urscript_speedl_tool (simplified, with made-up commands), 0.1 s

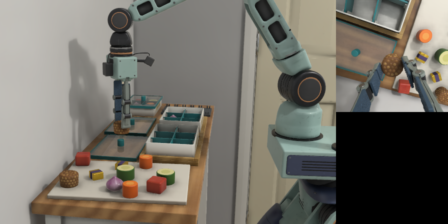R -129 330 1254, 0 100 -1, 44 -1 -90, 45. Base. Camera 459, 0 24 97, 100 -1 0

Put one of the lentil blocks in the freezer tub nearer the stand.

speedl(in_tool([0.206, -0.146, -0.002, -0.03, 0.04, -0.16]), a=5)
rq_move(180)
set_base([0.000, 0.000, 0.00])
